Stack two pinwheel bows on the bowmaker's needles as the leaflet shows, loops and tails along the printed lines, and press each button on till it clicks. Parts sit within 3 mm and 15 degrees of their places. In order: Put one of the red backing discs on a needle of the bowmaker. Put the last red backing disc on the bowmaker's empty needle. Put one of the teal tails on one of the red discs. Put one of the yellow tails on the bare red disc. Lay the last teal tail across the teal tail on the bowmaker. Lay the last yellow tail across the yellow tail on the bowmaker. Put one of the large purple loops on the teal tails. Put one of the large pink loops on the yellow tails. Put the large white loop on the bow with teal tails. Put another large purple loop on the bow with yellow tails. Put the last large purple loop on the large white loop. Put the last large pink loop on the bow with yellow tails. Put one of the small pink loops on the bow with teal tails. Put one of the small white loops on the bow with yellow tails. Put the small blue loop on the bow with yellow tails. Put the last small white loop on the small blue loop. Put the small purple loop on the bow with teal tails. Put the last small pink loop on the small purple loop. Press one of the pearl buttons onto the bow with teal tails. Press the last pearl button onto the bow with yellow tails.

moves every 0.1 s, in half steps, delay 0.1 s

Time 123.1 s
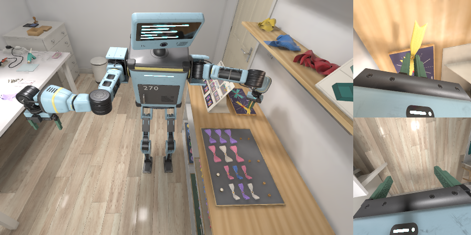C544 R343687410500600500600500507110e420638415 L661717524499600500407499536012e619623469

L501504596500508500500
L501510585500508500500
L500518561
L500524536500504500500
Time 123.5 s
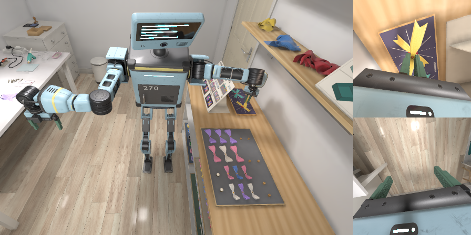C544 R343687410500600500600500507110e420638415 L661719545500600500409500542012e626628486

L501524515
L501520504
L500514500
hold
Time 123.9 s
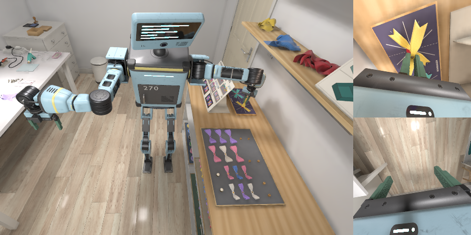C544 R343687410500600500600500507110e420638415 L661724547499600500410499543012e627630490

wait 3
L501502498
L501506498
L500510500
L499512502
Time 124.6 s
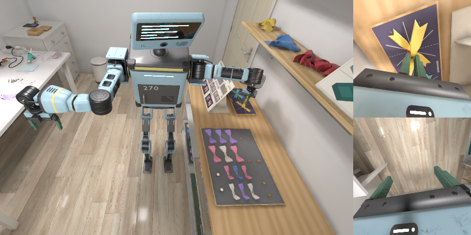C544 R343687410500600500600500507110e420638415 L661724546499600500410499543012e627630490

L499512502
L500512500
L500512500
L500510500
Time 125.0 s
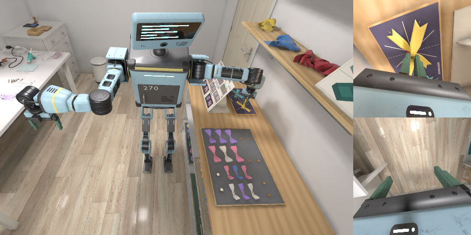C544 R343687410500600500600500507110e420638415 L661727547499600500410499543012e627631491

L500510500
L500510500
L500512500
L501512498
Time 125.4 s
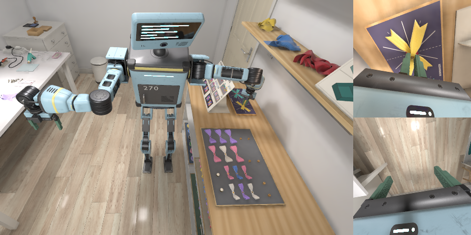C544 R343687410500600500600500507110e420638415 L661729547499600500410499543012e627631492

L500512500
L500510500
L500510500
L500508500
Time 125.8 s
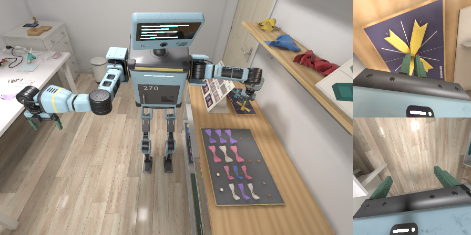C544 R343687410500600500600500507110e420638415 L661732547499600500410499543012e628632493

L500504500
L500502500
hold
hold
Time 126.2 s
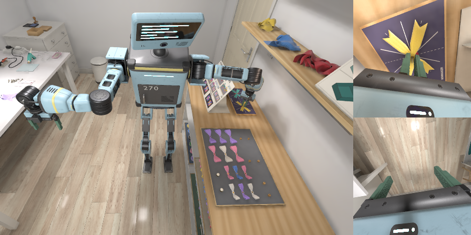C544 R343687410500600500600500507110e420638415 L661733547499600500410499543012e628633494

L500500500500500500510
L500500500500500500507
hold
hold
